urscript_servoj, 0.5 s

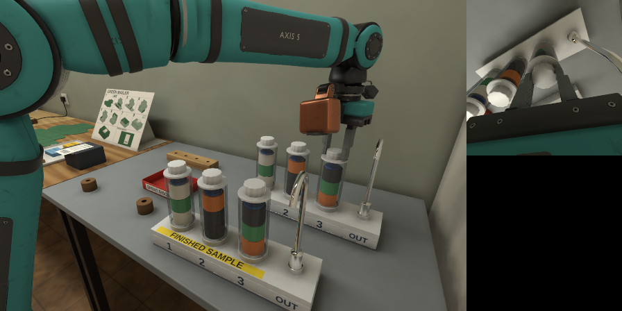R joints 36 12 81 0 87 168, 650 -421 200, 0 0 -100, -40 -91 0, 36. Camera 83 -430 396, 83 41 -37, 44 -90 -1
servoj([0.6209, 0.2149, 1.4089, 0.0026, 1.5158, 2.9367])
rq_move(171)

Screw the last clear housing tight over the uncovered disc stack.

servoj([0.6216, 0.2152, 1.4074, 0.0026, 1.5182, 2.9535])
rq_move(133)
